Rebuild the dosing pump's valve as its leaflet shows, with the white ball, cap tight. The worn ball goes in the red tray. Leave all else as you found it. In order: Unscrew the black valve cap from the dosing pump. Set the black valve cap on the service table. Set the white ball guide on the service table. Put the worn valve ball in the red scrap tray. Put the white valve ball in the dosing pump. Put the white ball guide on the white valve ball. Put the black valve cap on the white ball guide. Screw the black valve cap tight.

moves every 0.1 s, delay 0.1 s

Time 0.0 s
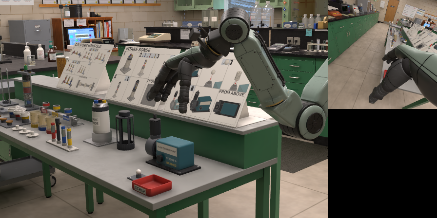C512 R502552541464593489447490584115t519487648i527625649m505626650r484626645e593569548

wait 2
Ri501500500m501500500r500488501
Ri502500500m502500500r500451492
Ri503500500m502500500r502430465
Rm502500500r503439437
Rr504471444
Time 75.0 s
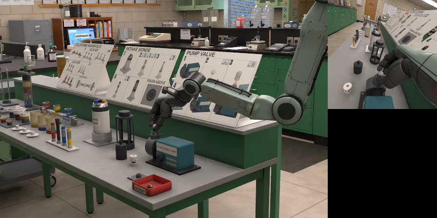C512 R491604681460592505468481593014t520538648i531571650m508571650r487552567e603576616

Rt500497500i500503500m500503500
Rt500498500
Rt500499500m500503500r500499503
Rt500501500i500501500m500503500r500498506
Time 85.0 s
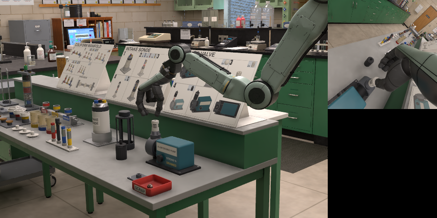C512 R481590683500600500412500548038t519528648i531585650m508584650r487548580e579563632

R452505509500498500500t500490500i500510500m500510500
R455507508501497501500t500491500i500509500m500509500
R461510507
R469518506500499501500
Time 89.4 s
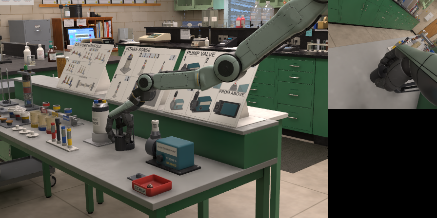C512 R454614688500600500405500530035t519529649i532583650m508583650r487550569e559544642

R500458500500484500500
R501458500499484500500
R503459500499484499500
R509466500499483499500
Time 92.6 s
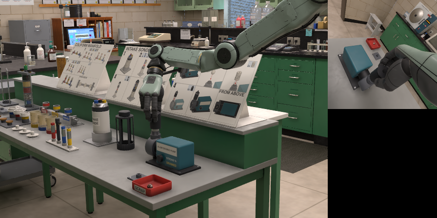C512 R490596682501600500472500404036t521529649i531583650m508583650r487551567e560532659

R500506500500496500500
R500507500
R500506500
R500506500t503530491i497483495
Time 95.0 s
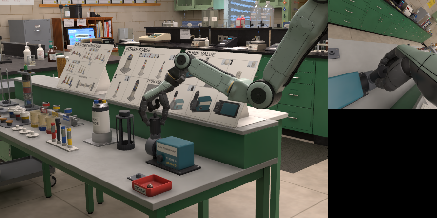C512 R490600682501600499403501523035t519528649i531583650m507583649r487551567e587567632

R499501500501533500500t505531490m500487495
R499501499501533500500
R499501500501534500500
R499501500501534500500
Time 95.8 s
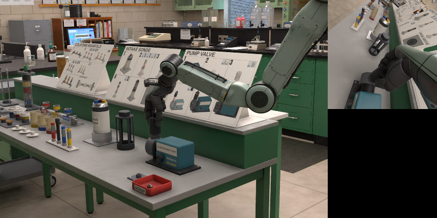C512 R490600682500600499472500596035t520528649i531583650m508582649r487551567e580566623

R499501500501539499500
R499501500500539499500t505532490m500487495
R499501500500538499500t505531491
R499501501500537499500
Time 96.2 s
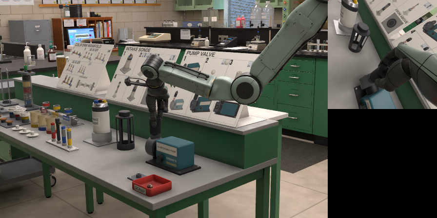C512 R490600682500600500530500595035t520528649i531583650m508583649r487551567e566557625

R499501501500535500500
R499501500500531500500
R499501501500527500500
R499501501500525499500
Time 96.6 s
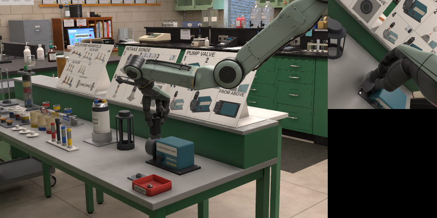C512 R490600682500600501571500571035t519528649i531583650m508583649r487551567e553543629

R499501501499523500500t504525494i498486497m500490497
R499501501499518500500t502510498i499495499m500496499
R499501500500512500500t501500500i500501500m500499500
R500501500500507500500t501499500m500501500
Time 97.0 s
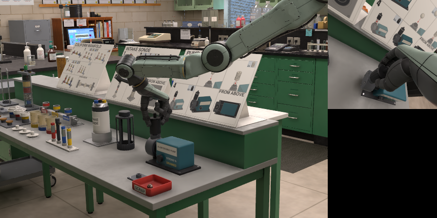C512 R490600682500600500587500549037t519527649i531584650m508584650r487551567e545531634

hold
Rt501500500i500501500m500501500
Rt500498500i500503500m500502500
Rt500494500i500506500m500506500r500499503
Rm500507500r500498506
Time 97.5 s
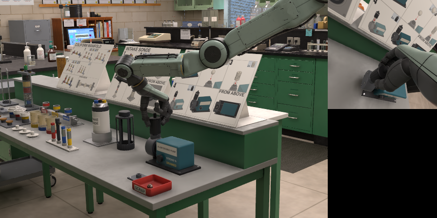C512 R490601682500600500588500547042t519525649i531586650m508586650r487551567e544530634

Rt501498500i500503500m500504500r500499508
R500500500500499500500m501500500r500499507
R500500500500495500500i500499500r500499506
R500500500500490500500t500501500m500499500r500499504
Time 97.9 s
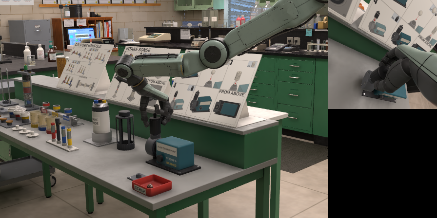C512 R490601682500600500588500548050t519521649i531590650m508591650r487549575e545530634

R500500500500483500500r500499503
R500500500500477500500
R500500500500474500500r500500501
R500500499500472500500
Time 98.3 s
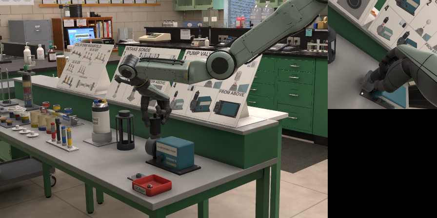C512 R490600682500600500574500568049t520522649i531589650m508590650r487548579e551541630

R501501500500469501500
R501501500501466501500
R501500500501463500500
R500500500500462500500
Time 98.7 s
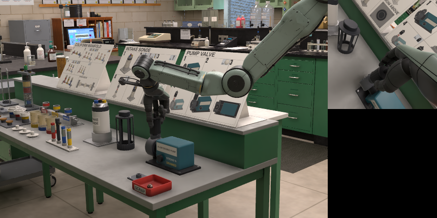C512 R490600682500600500527500596049t520522649i531589650m508590650r487548580e568558624

R500501500500462501500
R500501500500462501500
R501500501500463501500
R500500500500464501500
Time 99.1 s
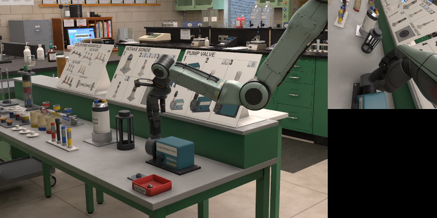C512 R490600682501600500468500595048t520522649i531589650m508590650r487548580e581567623

R500500500500465501500
R500500501499466501500
R500501501499467501500
R500500500499467501500
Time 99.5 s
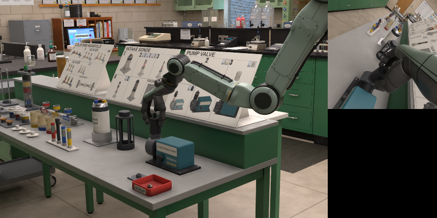C512 R490600682501600501424500565048t520522649i531589650m508590650r487548580e588569627

R500500500499467500500
R499500501499467500500
R499500501499467501500
R500500501498467500500
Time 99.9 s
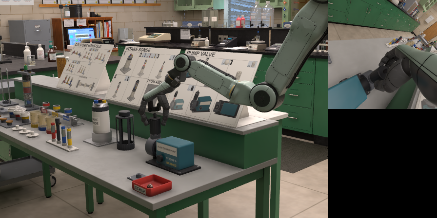C512 R490600682500600501402500519048t520522649i531589650m508590650r487548580e587567633

R500500500498466500500
R500500500499464500500
R500500501499462500500
R499499501498463500500
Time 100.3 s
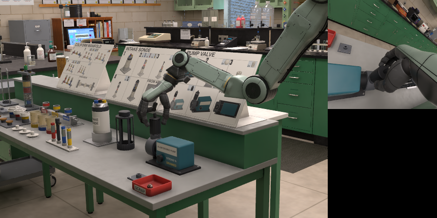C512 R490601682500600501406500466048t520522649i531589650m508590650r487548580e580559644

R499499500498465499500
R500499500499466499500
R500498500499470500500
R500498499499474500500
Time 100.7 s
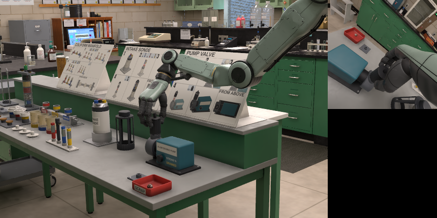C512 R490600682500600500437500422048t520522649i531589650m508590650r487548580e569546654

R500499499500476500500
R500499500500478499500t500502500i500497500m500498500
R500500501500483499500t500505500i500494500m500495500
R500499500500489500500t500508500m500492500
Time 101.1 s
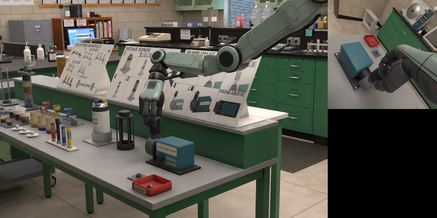C512 R490600682500600500468500405046t520523649i531588650m508589650r487548580e560532659

R501499500500495500500t500510500i500494500m500495500
Rt500499500i500499500m500495500
R500499500500505500500t500506499i499494499m500497499
R500500500500511500500t502521494i498487496m500490496r500500497
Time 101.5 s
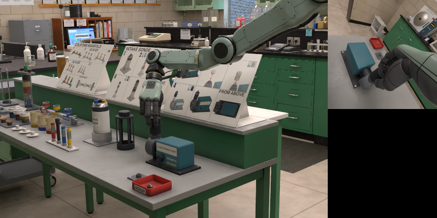C512 R490600682500600500474500403039t520526649i531585651m508584650r487548580e559531659

R500500500500517500500t504536488i497481494m500484493r500500496
R500499500500522500500t505539486i497480494m499483493
R500499500500525500500t505539486i498479494m499482493r500500496
R500499500500527500500i498479494
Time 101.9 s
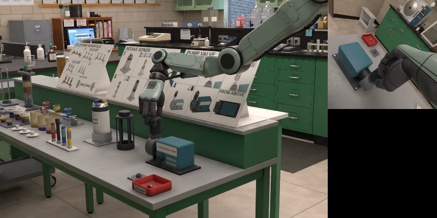C512 R490600682500600500448500415035t519529648i531583650m508582649r487548576e568544655

R500499500500530500500r500500497
R500499499501534501500t504536488m500483494r500501497
R500499499501537501500t504533489i497481495m500485495r500501497
R500499499500537500500t504532490i497482495r500501497
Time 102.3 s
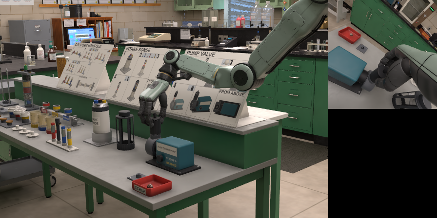C512 R490600682500600500413500450035t519529649i532583650m508582649r487549572e579558645

R500500499500537500500t504529491i497484496m499486495r500501497
R500500499500536500500t504528492m499487495
R500499500501535500500i498485496r500501498
R499500500501534500500t504527492r499502499
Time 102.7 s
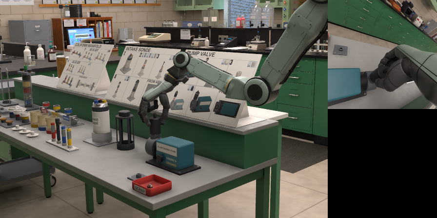C512 R490600682500600499400500504036t519528649i531584650m508582650r487550569e587566634

R499500499501533500500m500488496
R499499499500533500500t504529492i498484496m500487496
R499499500500533499500t504531491i497483496m500486495
R499499500501533499500
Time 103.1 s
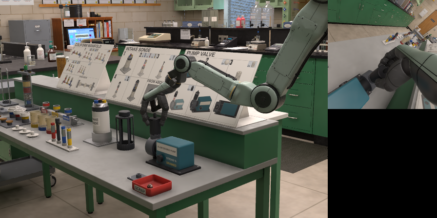C512 R490600682499600499415500553036t519528649i532583650m508582650r486552568e588569627

R499499499501533499500
R499500500501534499500t504531491
R499500500501535499500t504530491m499487495
R499499500500536499500i498485496
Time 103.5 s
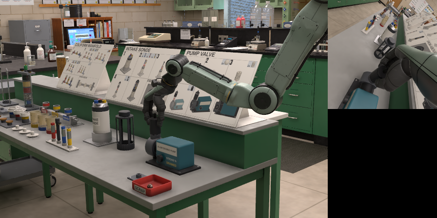C512 R490600682499600500453500588036t519528649i531583650m508582649r486552568e583567623

R499500500500537499500t504529492
R499500500500538499500
R499500500500539498500
R499500500500539498500
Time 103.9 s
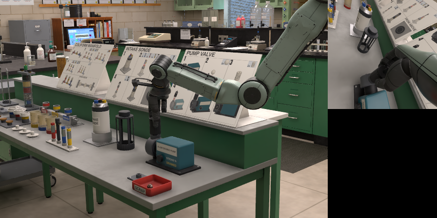C512 R490601682498600500509500600036t519528649i531583650m507582649r486552568e570560624

R499500500500538498500
R499499500499535499500
R499499500499531499500
R499499501499527499500
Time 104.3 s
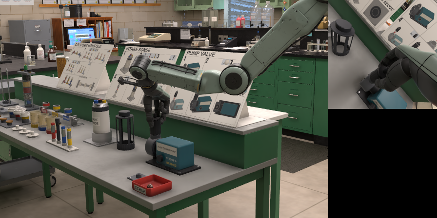C512 R490601682499600500555500583036t518528649i531583650m507582649r486552568e559550627

R499500501499525499500t506530491m500488496
R499499501499523499500t504521495i499489497m500491497
R499499501499517499500t501506499i500497499m500497499
R499499501499511499500t500499500i500501500m500500499
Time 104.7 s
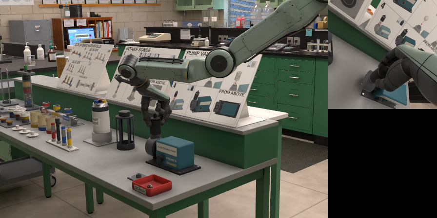C512 R490601682499600501585500553036t518528649i531583650m507582650r486552568e546533633

R500499500m500500499
Rt501499500m500500499
Rt501499500i500501500m500500501
Rt501497500i500503500m500502500
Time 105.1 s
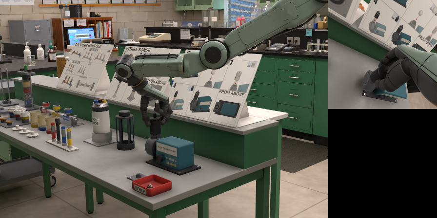C512 R490601682500600500588500547040t517526649i531585650m507585649r486552568e545531634

Rt502494500i500506500m500506500r500498504
Rt502496500m501507500r500499506
Rt501499500i500502500m501504500r500499506
R500500500500499500500m501500500r501499506
